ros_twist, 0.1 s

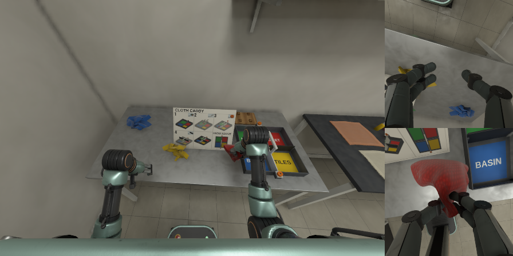R 475 -245 1012, 20 -4 -98, -17 -98 0, 3, tips 0 -12 147, 12 7 148, -12 9 148. L 383 249 997, 21 0 -98, -17 98 -3, 44, tips 0 31 145, 12 -30 147, -12 -30 146. Base. Head 0 49. Camera 130 0 1620, 66 0 -75, 0 -100 0

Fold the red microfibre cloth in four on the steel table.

right_twist: {linear: {x: 0.000, y: 0.000, z: 0.000}, angular: {x: 0.00, y: 0.00, z: 0.00}}
right_gripper: {position: 0.000}
right_thumb: {thumb_x: 0.000, thumb_y: 0.000, thumb_z: 0.000}
right_index: {index_x: 0.000, index_y: 0.000, index_z: 0.000}
right_middle: {middle_x: 0.000, middle_y: 0.000, middle_z: 0.000}
left_twist: {linear: {x: 0.003, y: 0.000, z: -0.001}, angular: {x: 0.00, y: 0.00, z: 0.00}}
left_gripper: {position: 0.044}
left_thumb: {thumb_x: 0.000, thumb_y: 0.000, thumb_z: 0.000}
left_index: {index_x: 0.000, index_y: 0.000, index_z: 0.000}
left_middle: {middle_x: 0.000, middle_y: 0.000, middle_z: 0.000}
cmd_vel: {linear: {x: 0.024, y: 0.320}, angular: {z: -0.03}}
head: {pan: 0.00, tilt: 0.00}
